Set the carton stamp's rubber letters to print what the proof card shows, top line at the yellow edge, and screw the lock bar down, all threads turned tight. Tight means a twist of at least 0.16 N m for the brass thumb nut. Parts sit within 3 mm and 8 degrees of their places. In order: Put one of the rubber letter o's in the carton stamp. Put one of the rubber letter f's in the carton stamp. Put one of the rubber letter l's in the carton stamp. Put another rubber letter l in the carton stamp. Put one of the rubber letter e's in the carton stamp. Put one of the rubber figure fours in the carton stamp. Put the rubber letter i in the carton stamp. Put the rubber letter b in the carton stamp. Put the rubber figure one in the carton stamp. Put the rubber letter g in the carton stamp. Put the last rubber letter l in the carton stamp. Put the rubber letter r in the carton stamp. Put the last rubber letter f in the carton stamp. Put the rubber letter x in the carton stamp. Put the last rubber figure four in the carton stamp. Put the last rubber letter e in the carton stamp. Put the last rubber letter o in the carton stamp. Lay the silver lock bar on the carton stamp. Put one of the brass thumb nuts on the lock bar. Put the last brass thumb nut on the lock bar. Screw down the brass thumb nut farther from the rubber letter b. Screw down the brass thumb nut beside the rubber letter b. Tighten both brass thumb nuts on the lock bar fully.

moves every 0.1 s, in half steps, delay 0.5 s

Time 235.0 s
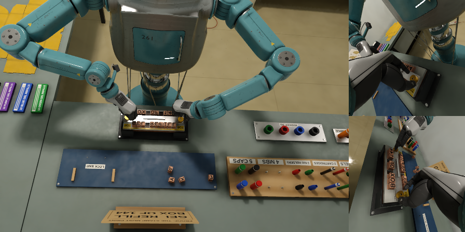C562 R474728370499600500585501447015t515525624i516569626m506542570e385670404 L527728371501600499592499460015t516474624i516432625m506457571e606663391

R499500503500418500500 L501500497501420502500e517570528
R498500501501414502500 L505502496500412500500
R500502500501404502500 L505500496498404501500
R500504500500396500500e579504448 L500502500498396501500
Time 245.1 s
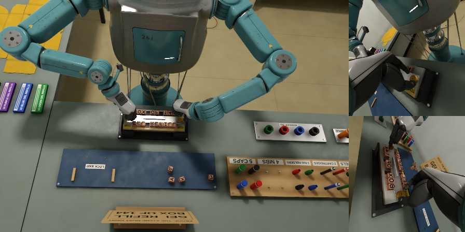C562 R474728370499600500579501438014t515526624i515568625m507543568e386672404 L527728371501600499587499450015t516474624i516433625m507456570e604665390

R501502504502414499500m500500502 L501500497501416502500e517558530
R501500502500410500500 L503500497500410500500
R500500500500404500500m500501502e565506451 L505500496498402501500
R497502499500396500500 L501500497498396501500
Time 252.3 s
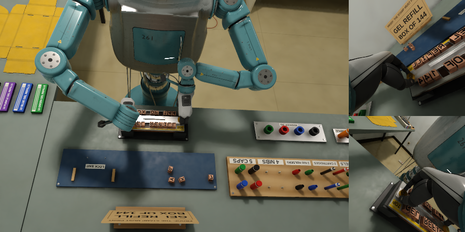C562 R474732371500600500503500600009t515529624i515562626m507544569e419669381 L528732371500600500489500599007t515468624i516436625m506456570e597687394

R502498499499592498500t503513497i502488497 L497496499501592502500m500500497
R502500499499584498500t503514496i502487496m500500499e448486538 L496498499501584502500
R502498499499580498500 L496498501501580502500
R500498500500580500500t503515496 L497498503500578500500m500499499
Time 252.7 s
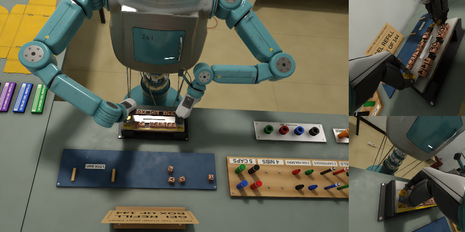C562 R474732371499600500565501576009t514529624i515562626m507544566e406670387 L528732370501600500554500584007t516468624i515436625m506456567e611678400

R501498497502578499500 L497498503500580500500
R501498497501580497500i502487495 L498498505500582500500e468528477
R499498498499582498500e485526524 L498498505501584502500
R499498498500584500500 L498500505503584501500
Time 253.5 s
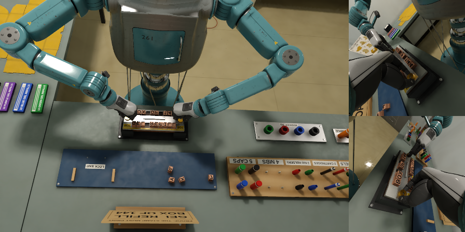C562 R474732370499600500593501464009t515529624i516561625m507545563e386667402 L527732371500600499597499477008t516469624i515437625m506455563e612665396

R500500500498600501500 L501500502501600497500e419484464
R500500500499576503500t504514496i501488496 L501500502501576497500t499487496i502511497
R500500500501546502500t502506499i501494499 L501498504499546498500t499494499i501505499
R500498500t499499500i500499500 Lt499500500i500499500
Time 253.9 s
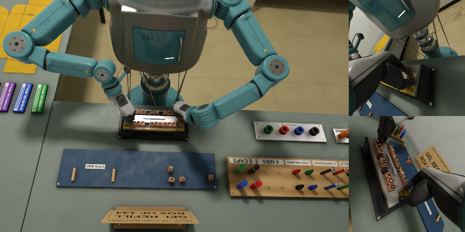C562 R474732370500600500550500413009t514529624i516561625m507545563e388676404 L527732371500600499561500420008t516469624i515437625m506455563e599669388

R500492500501488502500t500498500i501500500 L501494502499488498500t500501500
R500486500501462502500t500498500i500501499 L501488502499462498500t500501500i500498500e528490507
R498484501501430502500t500498500i500502499 L501484502500430500500t500502500i500498500e553490517
R500486500501402502500t500496500i500505500m500500501 L500484500500402500500t500503500i500497500e579494531
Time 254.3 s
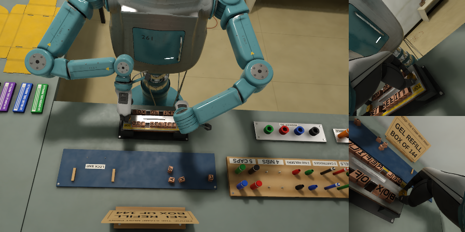C562 R474732370501600500488500401008t515530624i515562625m507545563e402688397 L527732371499600500501500400008t517469624i515437625m506455563e583668381

R501490497500390500500t501498500m500500502 L500490500500390500500t499504500m500500502e590498542
R501496497502388499500i500503500m500498507 L500496500501390502500m500502507e587496547
R499498498502396499500i499502500m500498508e463436516 L500498500501396502500m500501509
R500498500501406497500m499499507 L498498501501406502500i500499500
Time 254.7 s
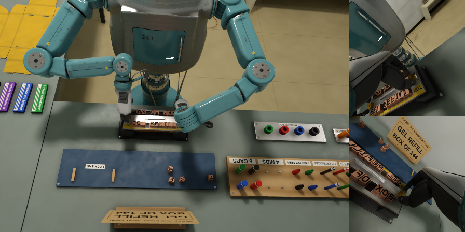C562 R474730370500600500502500400011t514527624i516563625m507545563e401687397 L527730371500600499516499401011t516471625i515435625m506455563e585667381

R502498499501414497500m499500502 L498498501501416502500m500499504
R500500500502418499500m500500502 L499500498501418502500m500500502
R501500502500420500500m500501502 L499500496500420500500m500500502
R501500504499420498500 L499500498500420500500e523500523
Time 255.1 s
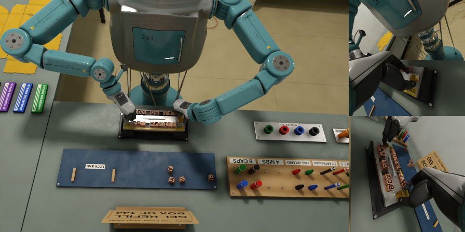C562 R474728370499600500572501430015t515525624i516567625m507543568e387674403 L527728371501600499581499441015t516475625i515432625m506457567e602666389

R501500502499418498500 L499500498501418502500e520530527
R499502503500414500500 L501498497499414503500
R498502501501408502500 L503500497498408501500
R498502501501400502500 L501500497498400501500
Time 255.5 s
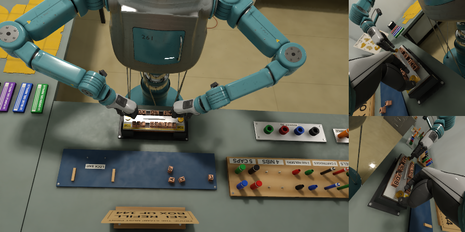C562 R474728370499600500599501485016t515525624i515568625m506542572e386665402 L527728371501600499600499499016t516475625i515431625m506457573e613663397

R500504500500392500500e583502447 L502504499498392501500
R500510500500386500500 L502510499498386501500
R499516498501392502500t500504500i500496500 L502516499498390501500t500495499i500502500e415564459
R499516498501412502500t500505500i500495500 L500518500500410500500t500494499i500503500e420552467
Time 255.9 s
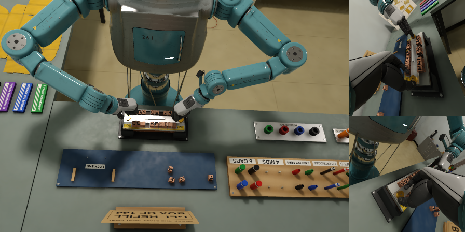C562 R474728371500600499590500544016t515525624i515569625m506543574e393667395 L527728371501600500583499556016t516475625i515431625m506457574e617667402

R498512501498440501500t500505500i500495500 L500514500499438498500
R498508501498470501500t500505500i500495500 L500508500499470498500t500496500i500504500
Rt500501500i500499500 Lt500502500
Rt501506498i501494498m500500499 Li500504500
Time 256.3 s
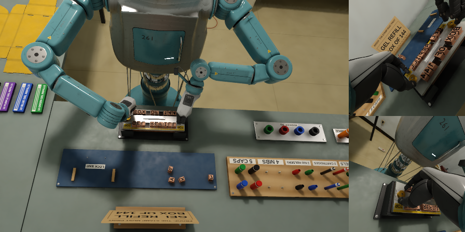C562 R474730371501600500533500595016t515525624i515568625m506543574e409669385 L528729371500600500520500598016t516475625i515431625m506457574e609679398

Rt501511496i502489496m500500497 Lt500499500i499500500
Rt501514495i502486495 L500502500500500500500t501492499i501504499m500500499
R500500500m500500497 Lt501488497i501508497m500500497
R500500500500506500500t501515496i503485496m500500497 L500500500500504500500t501488497i501510497
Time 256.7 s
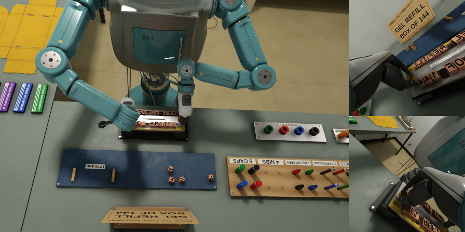C562 R473732371500600500496500600010t515529625i515564626m506543574e420669381 L528731371500600499482501598010t515471624i516435625m506457574e597687393

R500500500500526500500t501516495i503485495m500500497 L500500500500514500500t501488497i501510497m500500497
R500498500500550500500t501515496m500500497e464500511 L500500500500526500500m500500497
R500498500500574500500t501511497i501489496m500500497 L500500500500540500500m500500497
R502500499499592498500t502508498i500493498m500500497 L499500498500550500500t500490497i501509498m500500497
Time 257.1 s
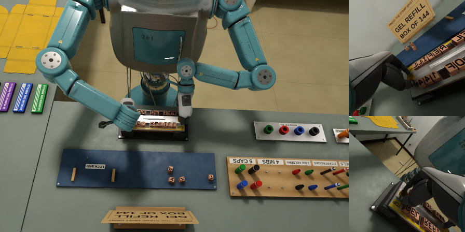C562 R474732371500600500496500600008t516530624i515563625m506544571e420669381 L528732371500600499482501598009t515471624i516436625m506457573e597687393

R502498499499600498500t503507499i500495499m500500497e420500542 L500500500500554500500t499494498i501505499m500500497e547464519
R500498500500602500500m500500497 L500500500500556500500m500500497
R502498499500602500500i500494498m500501498 L500500500500556500500i501506498m500500497
R502500499499602498500t503509498i501491498m500501498e431490551 L500500500500554500500i501507498m500500497
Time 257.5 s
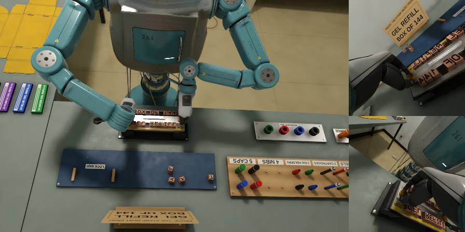C562 R474732371500600500521500598008t514530624i517562625m506544568e416669382 L528732371500600499496501600008t516469624i515437625m506456569e599686394

R502500499499598498500t502507498i500493498 L500500500500552500500t498495499m500499498
R502498499499594498500t502510497i501492497 L500500500502550499500
R501498497501588497500t502511497i501490497 L500500500502548499500t497493498i502508498m500499499
R501498496501584497500t503507498i501494498 L500500500500546500500t497491497i502510497
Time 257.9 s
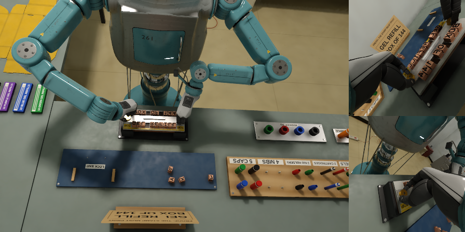C562 R474732371499600500581501559008t514530624i516563625m507544564e401670390 L528732371500600499535501594008t517469624i515436625m507456566e609679398

R499498496500584500500t503508498i501492498 L500500500500546500500t497489497i502512497
R499498496500586500500t502510497i501491497 L501500497500546500500t498488497i502513496
R499500496500590500500t502509498i501492498 L501500497500548500500t498486496i502514496e498466490
R499500498497596499500i501491498 L501500497500552500500i502514495
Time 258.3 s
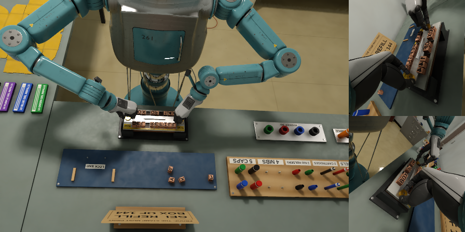C562 R474732371499600499600501494009t515530624i515563625m507545563e388667399 L528732371501600500566500575009t517469624i515436625m507455563e615673402

R497500499497602499500t502506499i501494499 L501500497500554500500
R497500499499604498500 L501502497500556500500t496487495
R499500498500598500500t503509498i501492498 L501502497499552498500
R500502500498580501500t504511497i501490497 L501502496499544498500
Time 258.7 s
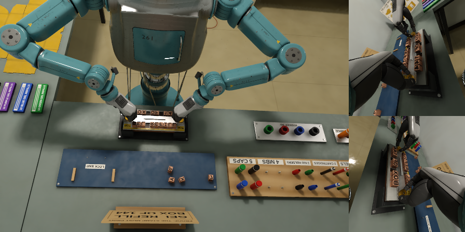C562 R474732371499600501578501438008t515530624i515563625m507545563e385670404 L527732371500600500587500549007t517468624i516437625m507455563e617668402

R500502500499558503500t503508498i500493498e557528475 L499502496500532500500t496491497i502509497
R504500499501530502500t501502500i500499500 L499502498500518500500t498498500i500502500
Rt501499500i500502500 Lt499501500i500499500
Rt502498500i500503500 L501502497t498501500i499498500
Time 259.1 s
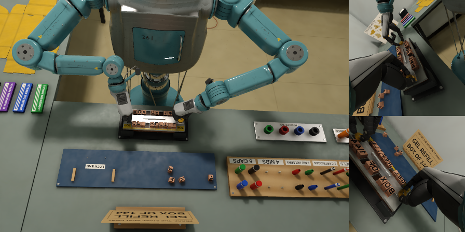C562 R474732371501600500518500402009t514530624i516563625m507545563e393682401 L527731371500600500599500512006t519467624i515438624m507455563e615663399

R502500499t503497500i501503500 Lt498502500i500497500
Rt502497500i500503500 Lt497502500i500497500
Rt501497500i500503500
Rt501498500m500499503 L498500501t498501500
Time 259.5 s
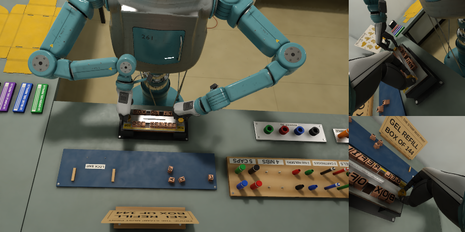C562 R473732371500600499483499401009t511530624i515563625m507545563e404689396 L528731371500600499600500494007t521469624i516438624m507455563e613663397

R500498500m500499507 L498498501i500501500
R500494500t501500500m500499509 L500494500i500501500
R500488500 L501488502
R500482500m500500505 L501482502t500501500i500499500m500500502
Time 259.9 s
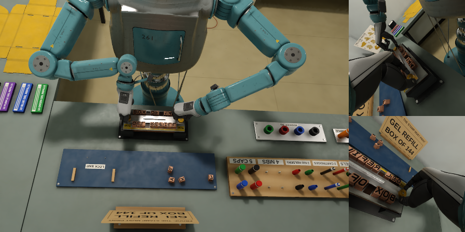C562 R474731370500600500483500401014t514526624i516566625m507545563e405689396 L528731371500600499600500493011t520471624i515435624m507455563e613663397

R500482500 L500482500t499502500i500498501m500501506
Lt498502500i500497501m500502507
L500498500m500500505
R500500500 Lt498501500m500500502
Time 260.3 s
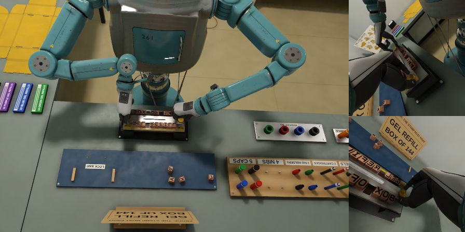C562 R474731370500600500483500401016t514525624i516568625m507543570e405688395 L528730371500600499600500493012t518472624i515435624m507455563e613663397

Lm500500502
Rm500500501 Li500499500m500500504
Lt499506501i500492501m499500507
Lt499518502i500480502m498496527
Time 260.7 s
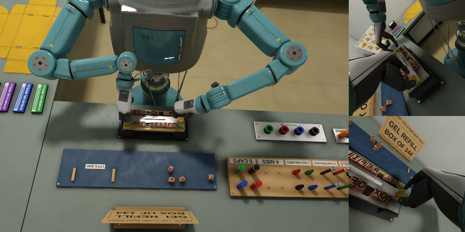C562 R474728370500600500483500401016t514525624i516568625m507543573e405687395 L528728371500600499600500493014t517474624i515433625m507457569e613662397

Lt499530501i503471501m497466548
Lt500529499i506474499m500444546
Lt500522497i505483497m501447526
Li505491497m501465505
Lm501484499
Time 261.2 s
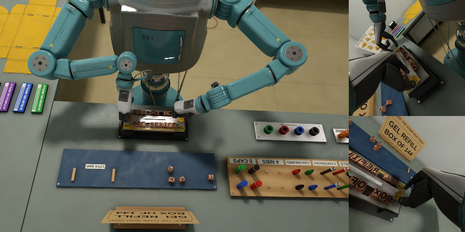C562 R474728370500600500483500401015t514525624i516568625m507543574e405687395 L528728371500600499600500493017t516475624i515430626m507457573e613662397

hold
Li501497499
Rt500496501i500506501m499500504
Rt500485502i501518502m498505522
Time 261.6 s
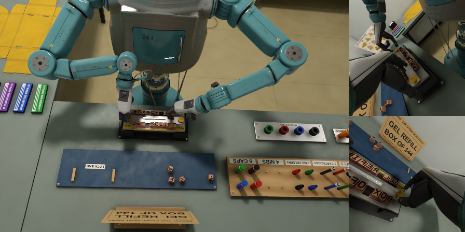C562 R474728370500600500483500401015t514525624i516568625m507543574e405687395 L528728371500600499600500493088t515507625i520399626m505409626e613662397

Rt500472501i504528501m497528543
Rt501468498i507530498m500552544
Rt501476497m502552528
Ri504510498m501538509
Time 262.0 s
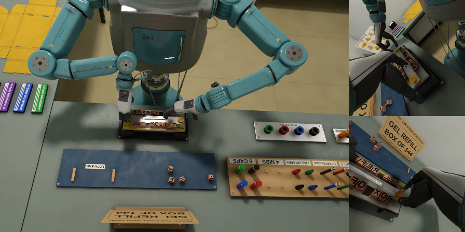C562 R474728370500600500483500401015t514525624i516568625m507543574e405687395 L528728371500600499600500493096t515512623i523398626m506394625e613662397

Rm501519501
hold
Rt500503501i501499501m500501500 Lt500497501i501500500m500502500
R500500500497488499500t500510501i501494500m500493499 L502500499501492502500t500489501i500506500m500507500
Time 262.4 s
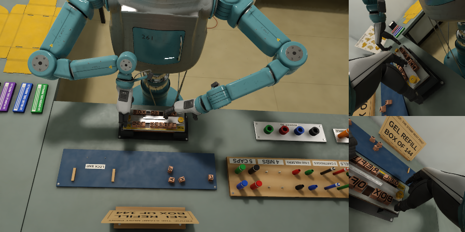C562 R474728370500600500483500401066t515500626i519596627m505566617e405687395 L528728371500600499600500493096t515512623i523396625m506394625e613662397

R501500502496470499500t500515501i500488500m500489499 L503500497499482504500t500484501i500511500m500513500
R501500502496446499500t500513500i500488500m500489500 L503500497499470504500i500511500m500513501
R499500503498426501500t500511500i500488500m500487500 L502500499501460502500t500489500i500510500m500513501
R498498501500414500500t500512500i500487500m500487500e424446538 L500500500500452500500t500488500i500512500m500512500
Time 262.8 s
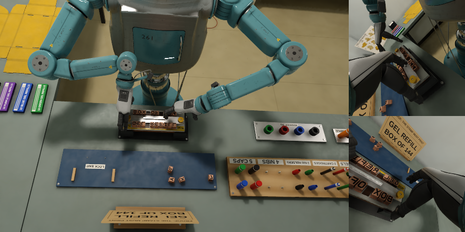C562 R474728370500600500483500401096t515488623i523604625m506605626e405687395 L528728371500600499600500493096t515512623i523396625m506394625e613662397

R499498498500406500500t500515500i500488500m500488500 L500500500500448500500t500486500i500511500m500512500
R499500496502404499500t500513500i500488500m500488500 L500500500501446502500t500488500i500511500m500512500
R499500496502404499500t500510500i500488500m500488500 L500500500501446502500t500490500i500512500m500512500e505516509
R501498497501410497500t500509500i500489500m500488500e487444498 L500500500498450501500t500491500i500512500m500512500
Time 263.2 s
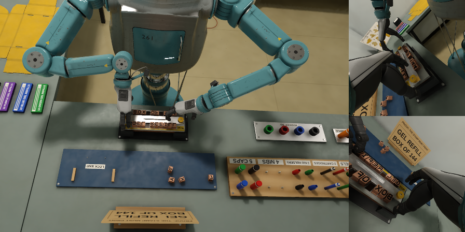C562 R474728371500600498504498400077t515502624i524593625m506595625e399685397 L528728370498600499600502505077t515498624i523407625m506405625e615662399

R501498497501416497500t500507500i500495500m500495500 L500500500498454501500t500500499i500501500m500501500
R499498498499422498500t500503500i500497500m500495500 L500500500500456500500t501494499i500503499m500504499
R500500500500422500500t500499500m500499500 L500500500500456500500t500498500i500503500m500504500
R501500502500420500500t500504499i500496499m500496499 L499500498500454500500
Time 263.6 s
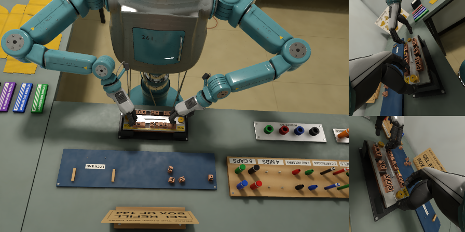C562 R474728371500600498564498424048t515517624i524578625m506580625e386674404 L528728370498600499591502540049t515484624i523420626m506420626e618663402

R502500499500412500500t500501500i500499500m501500500 L500500500501450502500t500501500i501500500m501500500
R500500500502406499500t500507498i500498499m500497499 L500500500500448500500t500492499i500504499m500504499
R500500500502402499500t499500500i500501500m500500501e564510449 L498500501500446500500t500501500i500501500m500501500e462526471
R500500500500400500500t500499500 L498500501500446500500t500495499i499504499m500504499
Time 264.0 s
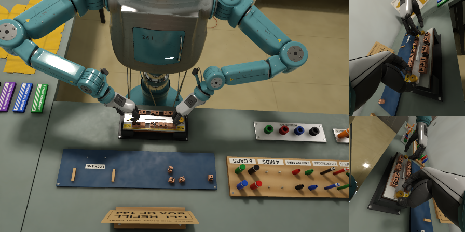C562 R474728370502600499597498475029t515525625i524569625m506570625e385665403 L528728370498600498572503569035t515478624i524428626m506428625e617667402

R502500499500400500500 L501500502500444500500t500502500i500499500m500499500
R502500499500400500500i500501501e585498452 L501500502500444500500
R502500499498400501500e585486459 L500500500499444498500t500502501
R499500498498400501500 L498502501499446498500
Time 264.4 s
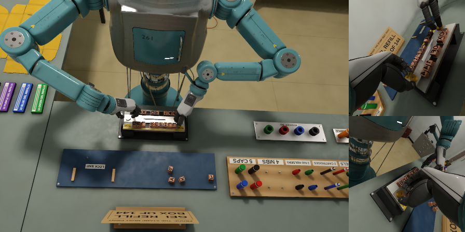C562 R474728370502600501593498536025t515527624i524566625m507568625e393667395 L528728370499600498544503590028t515474624i524432625m506432625e613673400

R500502500499404503500e575486473 L500504500500448500500e446522479
R500506500499410503500 L502508499500450500500e451508477
R502508499500426500500 L501508497499458498500e457482471
R502510499500444500500e539480490 L497508499500468500500e464464471
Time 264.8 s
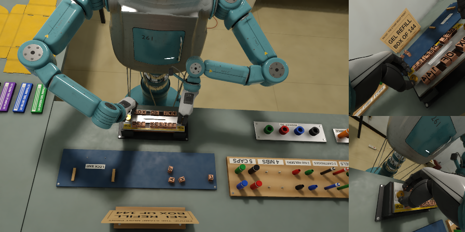C562 R474728370502600503546497589026t515527624i524567625m506568626e409668385 L528728371499600497505503600024t515473624i524433625m506434625e603680394

R500508500500466500500e525478493 L498504501500482500500e480470480
hold
L500500500
hold
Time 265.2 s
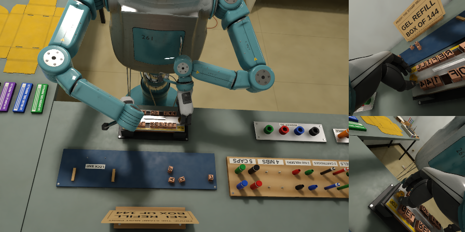C562 R474728370499600502478498598026t515526624i524568626m506568626e424665379 L528729370500600497467503594026t515474624i524433625m506433625e592684389

hold
R501506502 L500506500
R501512502498502501500t500501501i500497500m500497500 L500512500t500498500m500501500e497494497
R501512502t500504501i500494500m500494500 L500512500t500494500i500504500m500504500e495486493
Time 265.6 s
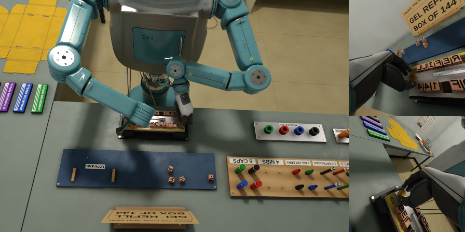C562 R474730370499600503452497588026t515526624i524568626m506568626e430662378 L528730370501600497453503588026t515474624i524433625m506433625e587679385

R501508502t500504500 L500508500e495486493
Rt500506500i500494500m500494500 Lt500495500m500504500e496486495
R500502500t500506500i500498500m500499500 Lt500501499i500504500m500504500
Rt500508498i499495498m500496498 Lm500499500e496484495
Rt501517494i498491497m500492496 L500502500i500504500
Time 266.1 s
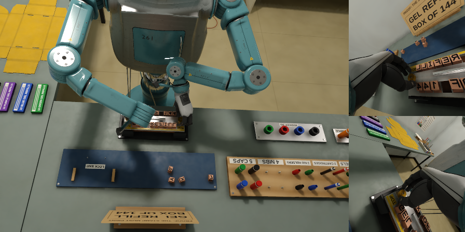C562 R474731370499600502453498588026t515526624i524567626m506567626e430663378 L528731370501600497453503588026t515474624i524433625m506433625e587678385

Rt502525490i498486495m499487494 Lt500490498i499501499m500503499e496488495
Rt503525490m499487494 Lt501482496i499505498m500508497
R500502500501516502500t503525490i498486495m499486494 L501498502500516500500t501485497i499504498m500507498
R500502500500536500500m500487494 L502498499500536500500t502485496i499506498
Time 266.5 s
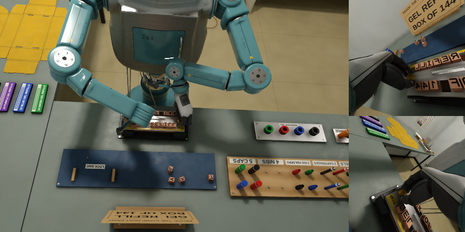C562 R474732371499600502453498588017t515530625i524562626m506562626e430663378 L528732370501600497453503588019t515471625i524437625m506437625e587676384

R498502501500554500500 L502500499500552500500t502484495i499508498m499508497
R498500501502564499500e458504509 L500498500500562500500t501481493i499509497m499508496e555464516
R500500500500562500500 L500498500500562500500t500480493i499510497m500508497
R500500500499554498500t509525491m499486494 L499500498500554500500t499479493i498512496m500508497
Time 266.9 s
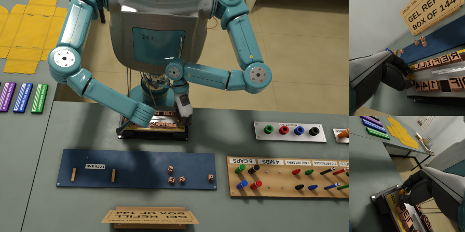C562 R474732370499600501453498588014t515532624i525561625m506561625e430663378 L528732371501600497453503588018t515470624i524438625m506437625e586673383

R502500499499536498500 L499498498500536500500t499478492i498514496m500508497
Rt513524491 Lt498477491i497514495
L497500499t497477491
Rt515525490i496488495 Lt496478491
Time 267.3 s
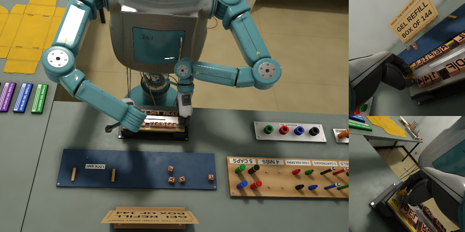C562 R474732371499600502486497599013t511533624i525559625m507562625e424665379 L528732371501600497485503599015t517468624i524437625m506439624e594668385

hold
hold
Rt515525490i496486495
Lt495478491
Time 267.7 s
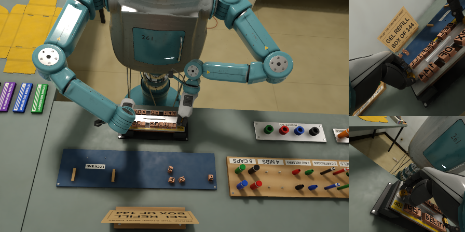C562 R474732371500600503512497599012t508533623i525559625m507562625e418665381 L528732371500600497512503599013t519467624i524437625m505441624e602665388

Rt516525490m498485494
hold
Lt494478491
Rt515526490i497484494m499488495
hold
Rt510517494i498489496m500494497 Lt496485495i499509497m501505498
R496502499500498500500t502504499i499497499m500499499 L499498498500496500500t500496499i500502499m500501499
